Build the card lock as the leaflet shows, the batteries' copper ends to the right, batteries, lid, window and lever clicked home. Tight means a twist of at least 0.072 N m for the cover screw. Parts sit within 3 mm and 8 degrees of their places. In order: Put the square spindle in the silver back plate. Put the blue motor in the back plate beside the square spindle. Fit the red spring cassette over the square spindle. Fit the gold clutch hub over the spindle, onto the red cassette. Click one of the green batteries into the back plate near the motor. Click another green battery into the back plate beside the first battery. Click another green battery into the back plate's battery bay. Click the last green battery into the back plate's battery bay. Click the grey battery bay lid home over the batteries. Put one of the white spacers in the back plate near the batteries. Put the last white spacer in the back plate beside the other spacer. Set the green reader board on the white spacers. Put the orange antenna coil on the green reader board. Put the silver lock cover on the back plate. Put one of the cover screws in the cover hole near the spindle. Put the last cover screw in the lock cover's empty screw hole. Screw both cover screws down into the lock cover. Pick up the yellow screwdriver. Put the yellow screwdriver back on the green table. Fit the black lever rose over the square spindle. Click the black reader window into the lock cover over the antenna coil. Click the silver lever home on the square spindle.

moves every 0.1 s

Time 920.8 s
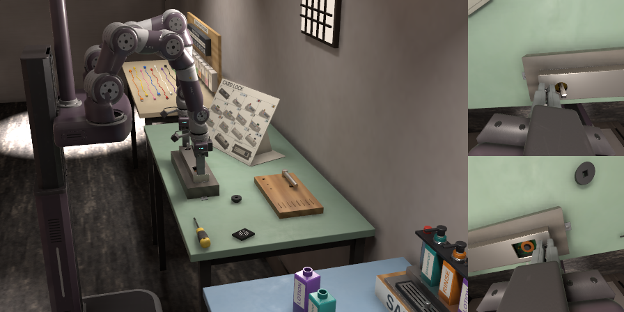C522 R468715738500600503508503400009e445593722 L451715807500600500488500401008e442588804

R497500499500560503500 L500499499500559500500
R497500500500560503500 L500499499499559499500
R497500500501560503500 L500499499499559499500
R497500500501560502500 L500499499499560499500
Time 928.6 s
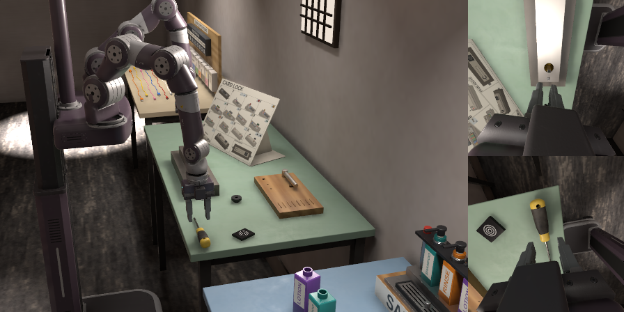C522 R471719657500600500403500475046e453595665 L454698806500600500400500492016e434574801

hold
hold
R500509503 Le505499501
R501519506500499500500
R500526505
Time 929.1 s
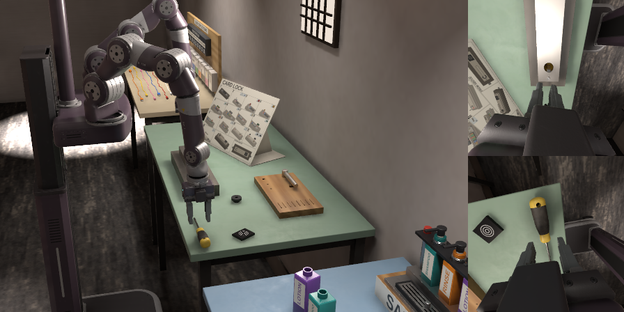C522 R472723658500600500403500475046e456599665 L454698806500600500400500492016e435573801

R499528503
R499522501
R499514501
R499506501
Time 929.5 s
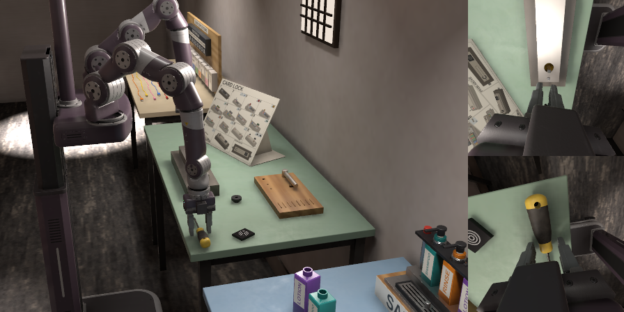C522 R472733659500600500403500475046e458608665 L454698806500600500400500492016e435573801

hold
R499499500
hold
R499499500500500500460
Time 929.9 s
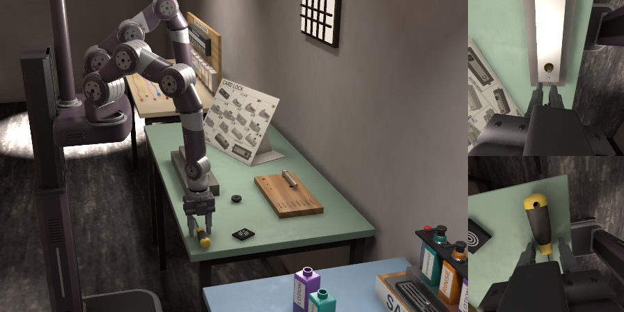C522 R472734659500600500403500475045e458609665 L454698806500600500400500492016e435573801

R499499501500500500460
R499499501500500500469
hold
hold
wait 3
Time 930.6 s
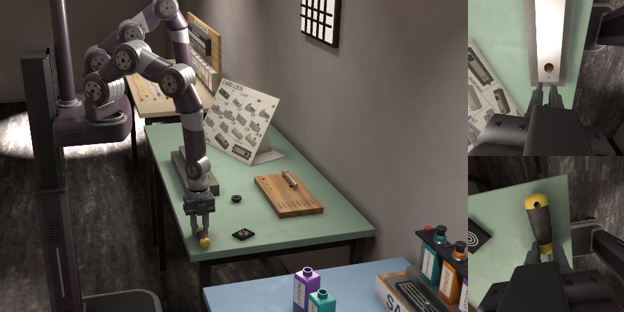C522 R472734659500600500403500475027e458609665 L454698806500600500400500492016e435573801

R501490501499499499500 L500488500500496500540
R506481504499498497500 L503476498500490500540
R519478514497493493500 L509463496500481500531
R534481525495488488500 L516454493500473500500
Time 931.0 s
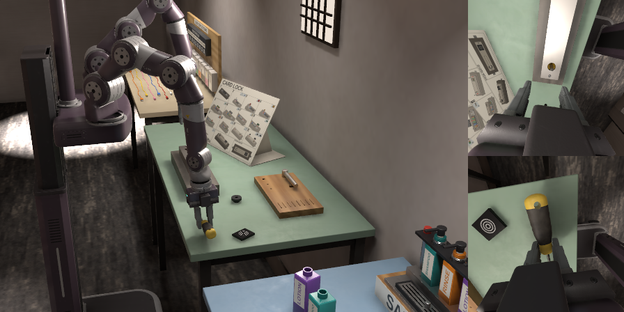C522 R478727663507600497406506467027e458603668 L457686804500600501404501472058e430567799

R544484537494483484500e514489534 L522447491500466500500e485485492
R547486545494480481500 L524445490500463500500e476477487
R545486552495476480500 L524447490500465500500
R540485556495473481500 L520452491499470500500
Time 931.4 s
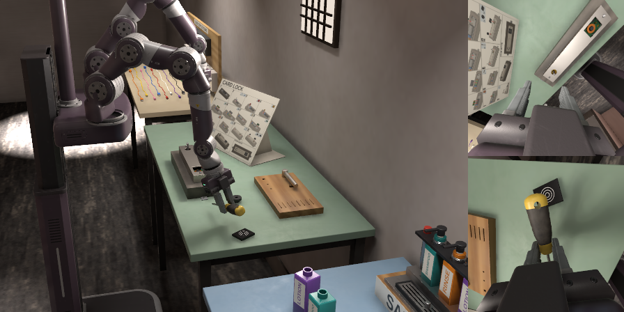C522 R497722681534594495424524439027e462600684 L467664800500600501429501429058e420557793

R535484559494471481500 L515462493499479500500
R530484561493470481500 L510475495500487500500
R524484564494471480500 L505488497
R519483565495472481500 L502496499
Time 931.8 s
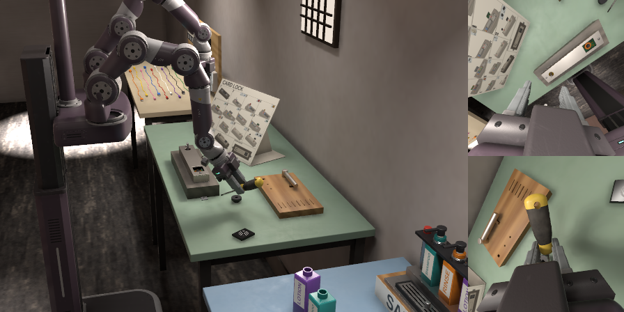C522 R509716707558581506464533413027e461601700 L471655798500600501442501419058e417554791

R513482566495473481500 L500499500499500500500
R508481567495474480500
R502480568496475480500
R496479568497476480500
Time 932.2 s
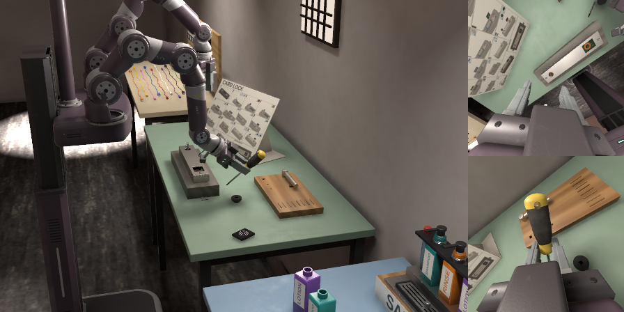C522 R512708735573564525507530405027e458603714 L471655798500600500442500419058e417554791

R490479567497476480500
R486478565497477480500
R480478563498478480500
R475477562499479479500
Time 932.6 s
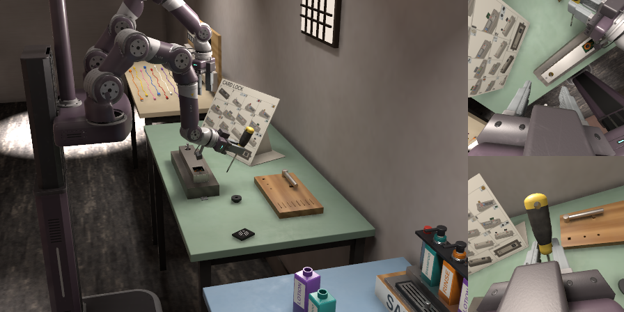C522 R505699762577543547544519412027e451606726 L471655798500600500442500419058e417554791

R469477560500479478500
R465477557500480478500
R460477553502482480500
R456477550505483482500
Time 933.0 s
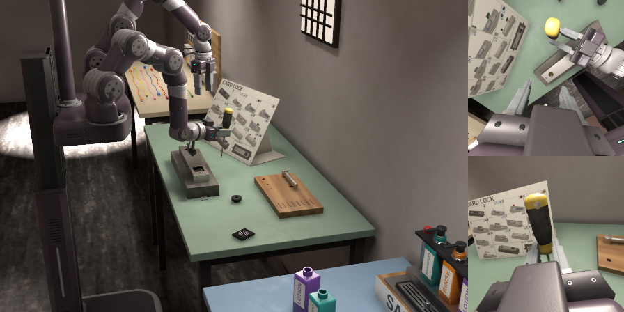C522 R490689786571520568569503427027e442610737 L471655798500600500442500419058e417554791

R456478544508484485500
R458481536509487489500
R466485526508490492500
R475490516506493495500
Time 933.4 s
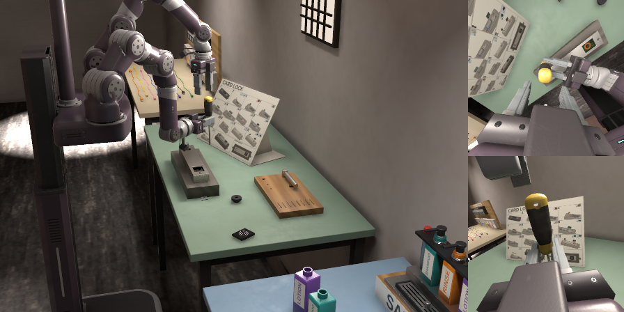C522 R475682799560503580580499440027e434613744 L471655798500600500442500419058e417554791

R487495507504496498500 L499499499
R495498502
hold
hold
R499499499500500499500
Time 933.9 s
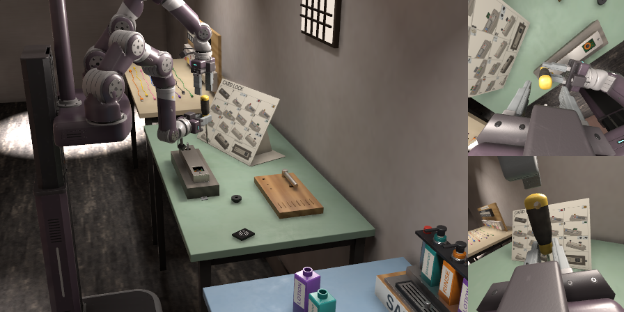C522 R472682801558500581581500442027e433614745 L471655798500600500442500419058e417554791

hold
L499499498
hold
hold
hold
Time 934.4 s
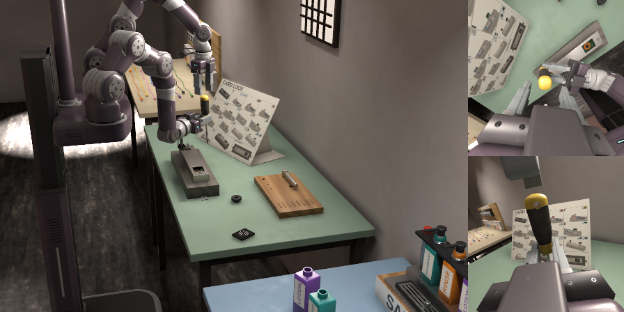C522 R472682801558500582582500442027e433615745 L471655798500600500442500419058e417554791

L503507499503500498500
L505516500506500496500
L504524500505500497500
L501527500
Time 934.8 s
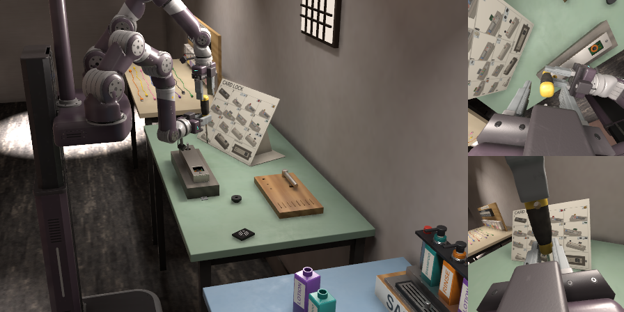C522 R472682801558500581581500442027e433615745 L473660798503600505442506419058e420556790

L499528499
L498525499
L498519499
L498512499
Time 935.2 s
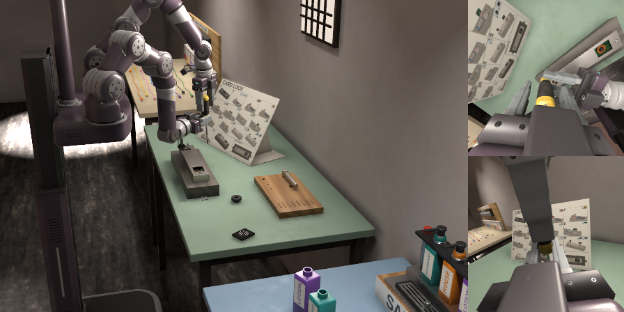C522 R472682801558500581581500442027e433615745 L473672799504600505442506419058e426561790

L499505499
L499501499
hold
L499499499500500500460
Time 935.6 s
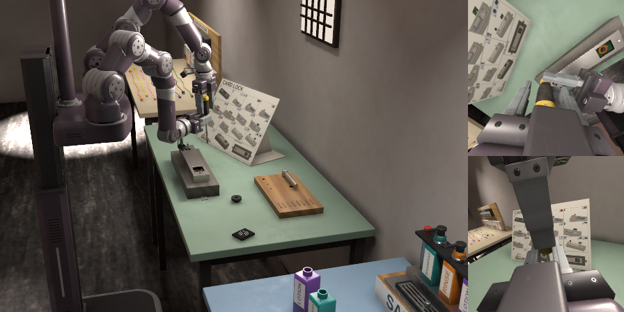C522 R472682801558500581581500442027e433615745 L473674798504600505442507419058e427562790

L499499499500500500460
L499499499500500500460
L499499499500500500490
L499499499500500500490
L499499499500500500490
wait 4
R500499499500500500520
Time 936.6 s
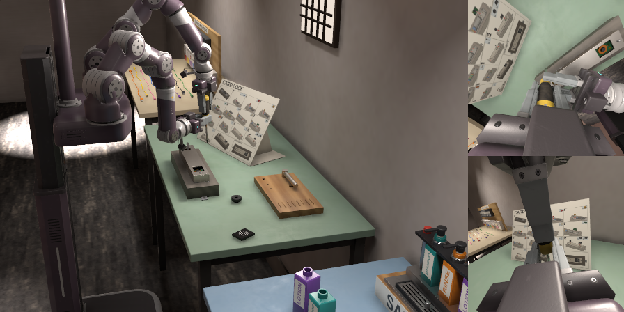C522 R472682801558500582582500442027e433615745 L473674798504600505442506419031e427562791

hold
R499499499
hold
R495499494 L499497499
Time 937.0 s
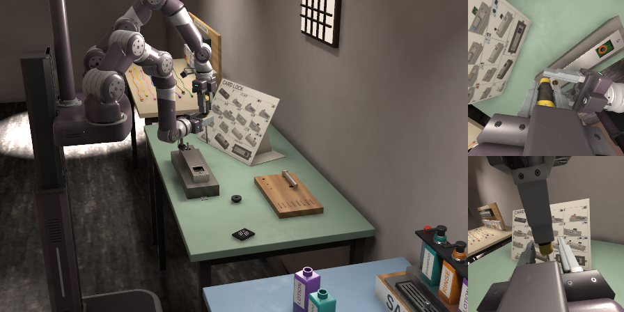C522 R473682801558500582582500442047e433614745 L473674798503600505442506419031e427562791

R488499484 L499493499
R487499477500501500500 L499491499
R492498474500502500500 L499491499
R508499471501505500500 L499493499
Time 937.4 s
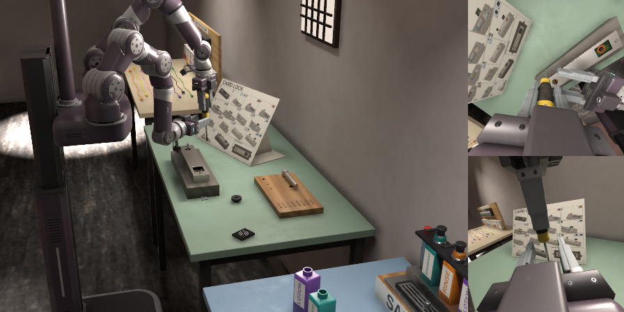C522 R469682793559501581581500441047e432613743 L472671798504600505442506419031e426561790

R528499466501510500500
R542500459500514500500 L500496494
R548499452500516500500 L500491486500499500500
R548499446500517499500 L499489471500498500500
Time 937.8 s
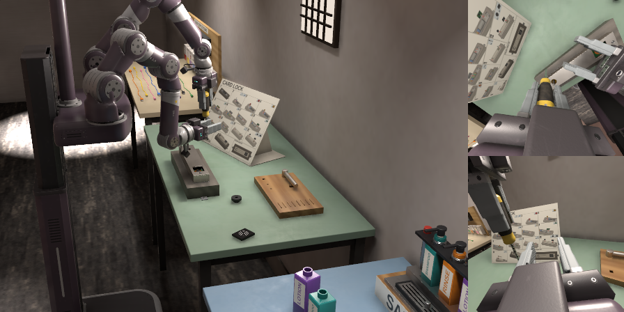C522 R482682779570501571571500430047e441614734 L473670797504600505442506419031e425560789

R545498442500518499500 L499493454499496501500
R542498439500519500500 L499497442498495501500
R539499436501519500500 L499500436498495501500
R535499435501518500500 L500501434498495501500
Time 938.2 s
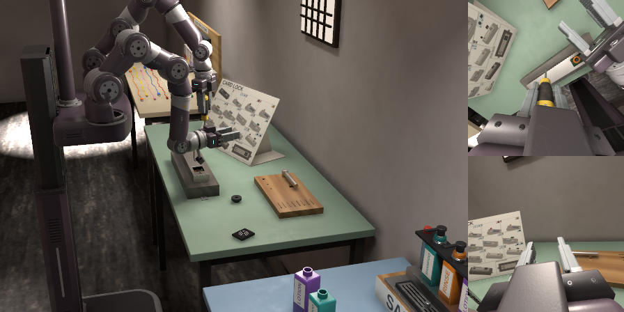C522 R501682755586500551551500414047e450614722 L473668777502600504447505415031e424560778

R531499433500518500500 L500502433497494501500
R527499432500518500500 L499504436497494501500
R523499430500518500500 L499507441497495501500
R518499429500518500500 L499512454498497501500
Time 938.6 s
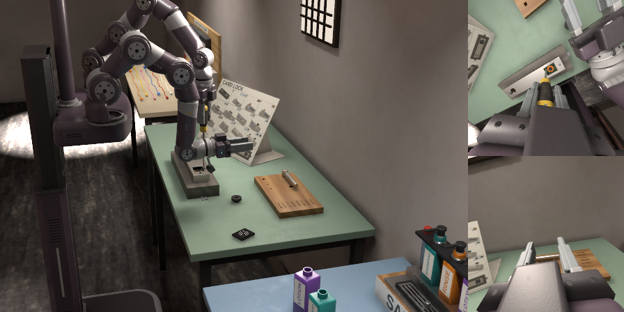C522 R515682723597500526526500403047e456614707 L473670747500600502455502411031e426564764

R513499428500519500500 L499516473498498500500
R508499430500518500500 L499514489
R504499434499517500500 L499507498
R501499444499514500500
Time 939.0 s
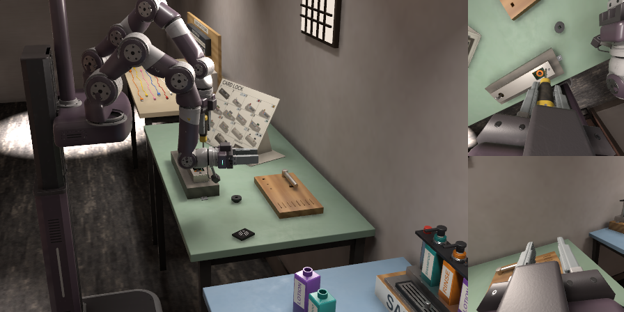C522 R520682693600500501501500400047e457614693 L474675739500600500457500410031e428569760

R499499459500511500500
R498498476500507500500
R498498490
hold
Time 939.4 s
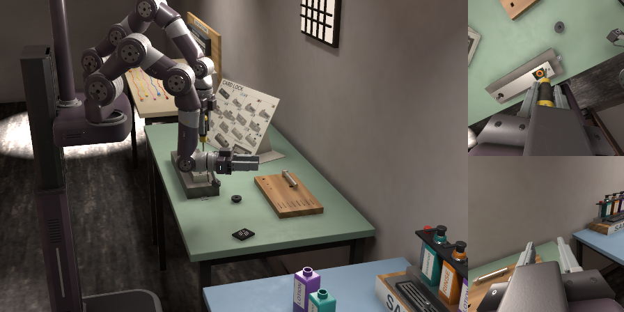C522 R520682681600500491491500400047e457614687 L473675739500600500457500410031e428569760

R499499501
hold
hold
L499499501
L499499502
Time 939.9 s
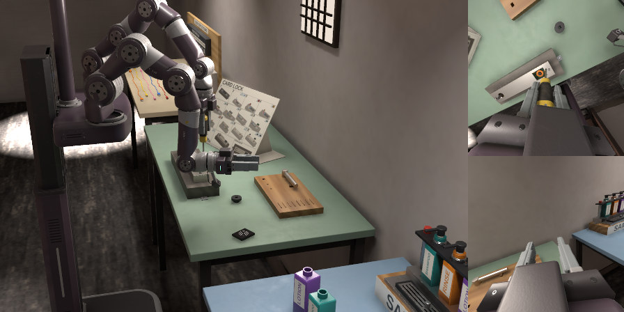C522 R520682681600500491491500400047e457614687 L474675739500600500456500410031e428569760

hold
hold
hold
L497499500
L496499499
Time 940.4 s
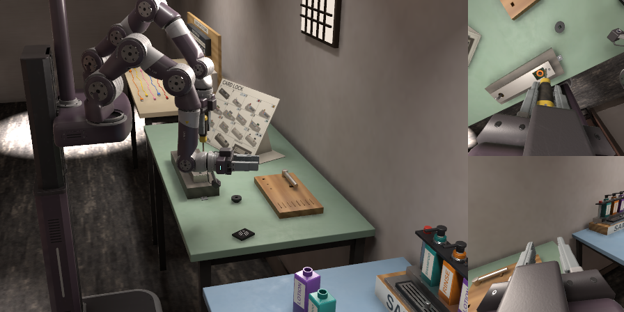C522 R520682681600500491491500400047e457614687 L473675739500600500457500410031e428569760

L495499498
L494499498
L494500498
L494500498
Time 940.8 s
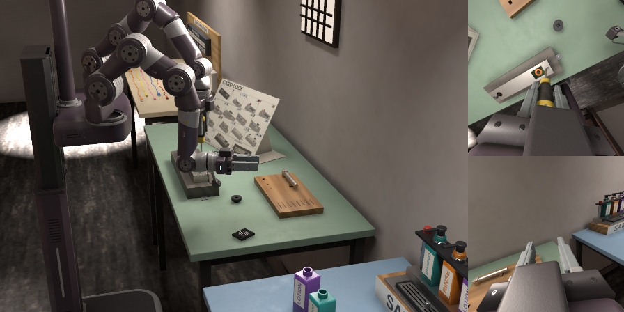C522 R520682681600500491491500400047e457614687 L472676738500600500456500410031e428568759

L494500498
L495501498
L497502499
L498502500
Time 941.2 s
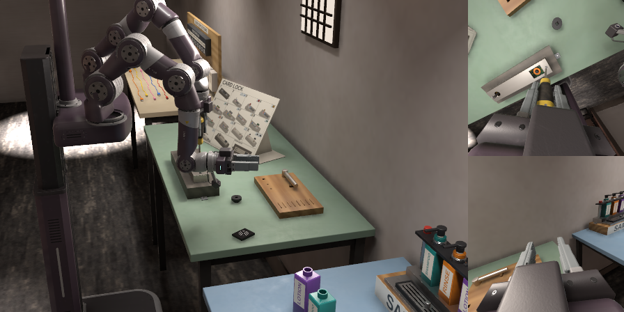C522 R520682681600500491491500400047e457614687 L470677737500600500457500410031e427568758

L498503500
L498503501
L499503501
L499504501
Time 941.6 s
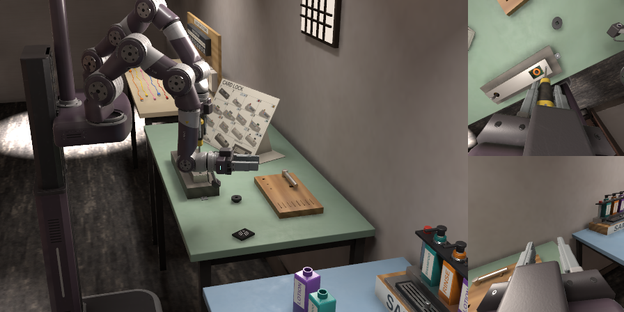C522 R520682681600500491491500400047e457614687 L470678737500600500456500410031e428569758

L499504501
L498503501
L498503501
L498499501
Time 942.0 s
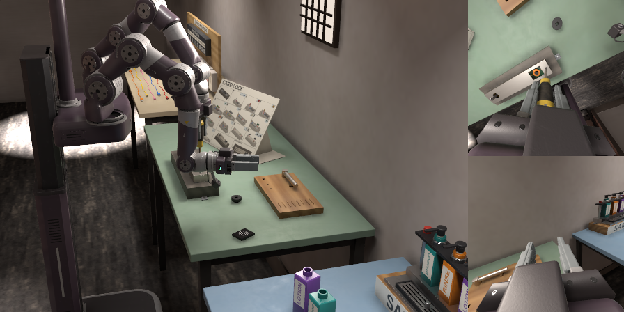C522 R520682681600500491491500400047e457614687 L470679737500600500457500410031e428570758

hold
hold
hold
hold
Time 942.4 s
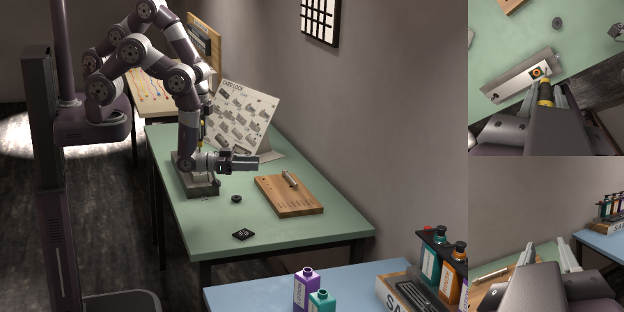C522 R520682681600500491491500400047e457614687 L470679737500600500457500410031e428570758

hold
L498498501
L498496501
L499495501
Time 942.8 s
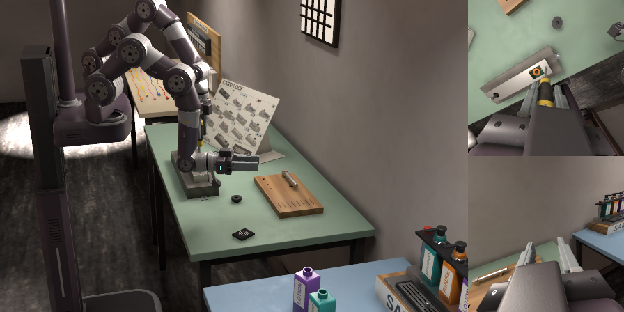C522 R520682681600500491491500400047e457614687 L470678737500600500456500410031e428569758

hold
L499499501
L499501501
L499502501
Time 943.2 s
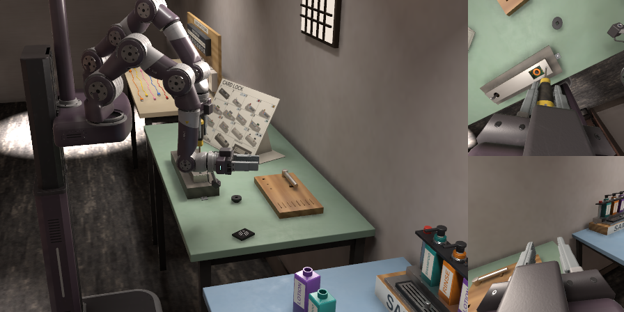C522 R520682681600500491491500400047e457614687 L470679737500600500456500410031e428569758

L499502501
L498502501
L498502501
L499499501
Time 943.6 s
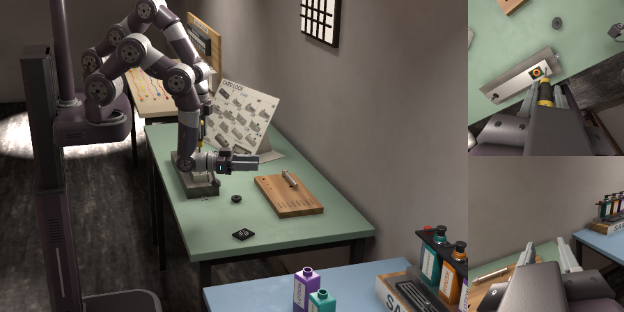C522 R520682681600500491491500400047e457614687 L470679737500600500457500410031e428570758

L499499501
hold
hold
L498499501
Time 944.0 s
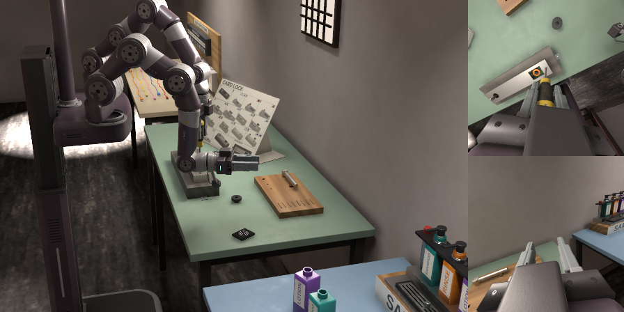C522 R520682681600500491491500400047e457614687 L470679737500600500457500410031e428570758

hold
hold
L498500501500506500500
L498502501500514500500
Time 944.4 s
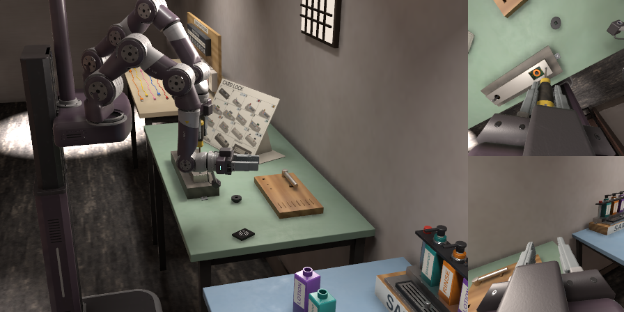C522 R520682681600500491491500400047e457614687 L470679737500600500451500413031e428570758

L498503501500519500500
L499504501500520500500
L499503501500520500500
L499503501500520500500
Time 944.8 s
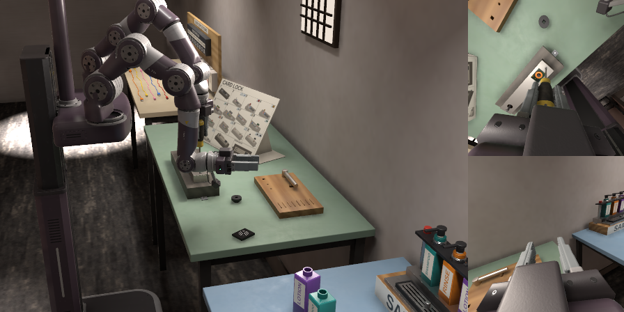C522 R520682681600500491491500400047e457614687 L470679737500600500428500430031e428570758

L498503501500520500500
L498503501500520500500
L498503501500520500500
L498503502500521500500
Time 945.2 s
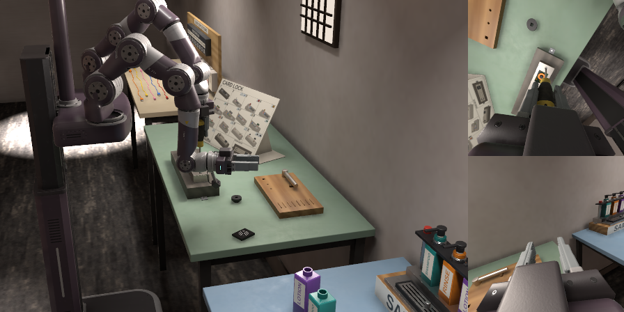C522 R520682681600500491491500400047e457614687 L470679737500600500411500454031e428570758

L498503502500521500500
L498503501501520500500
L498503501501520500500
L498503502500520500500
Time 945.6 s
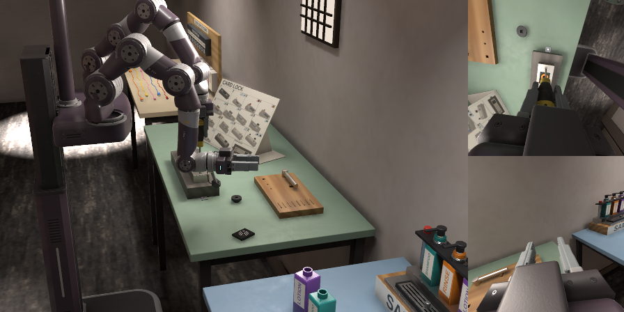C522 R520682681600500491491500400047e457614687 L470679737500600500402500482031e428570757

L498503502500520500500
L498503501500520500500
L498502501500520500500
L498502501500520500500
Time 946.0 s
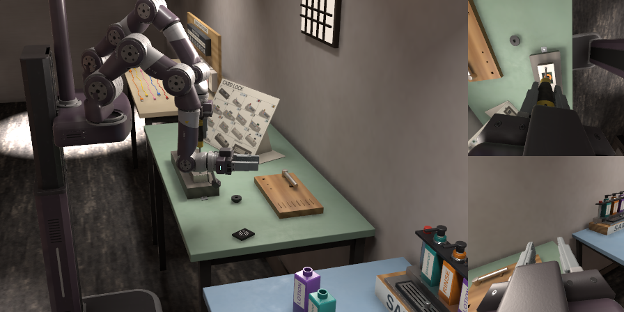C522 R520682681600500491491500400047e457614687 L470679737500600500401500511031e428570758

L498502501500520500500
L498502501500520500500
L499502501500521500500
L499499501500498500500
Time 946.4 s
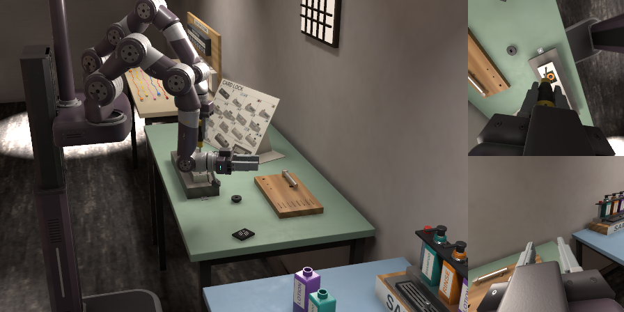C522 R520682681600500491491500400047e457614687 L470679737500600500406500535031e428570758

hold
hold
hold
hold
L499490503500497500500
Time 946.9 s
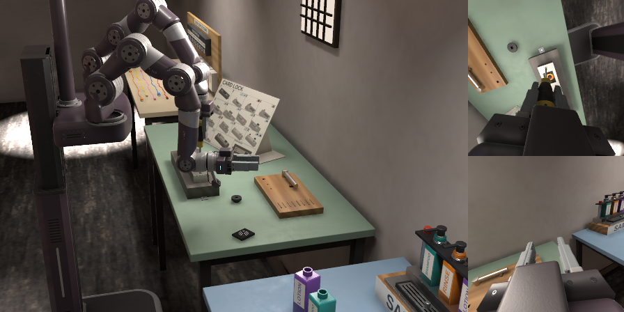C522 R520682681600500491491500400047e457614687 L470679737500600500404500526031e428570758

L499481509500492500500
L499480526500480500500
L499485543500469500500
L499491553500459500500
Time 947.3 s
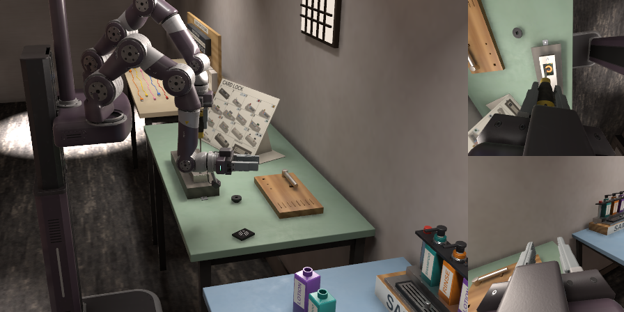C522 R520682681600500491491500400047e457614687 L470673747500600499400500499031e425564765

L499496556501453500500
L497498556501451500500
L494498554501451500500
L490499552501451500500
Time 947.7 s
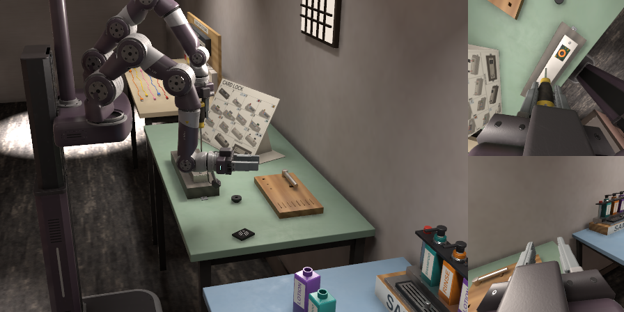C522 R520682681600500491491500400047e457614687 L469672770501600499424500435031e425560777

L486499551501450501500
L482499552501450501500
L480499553501452500500
L479502551501456500500
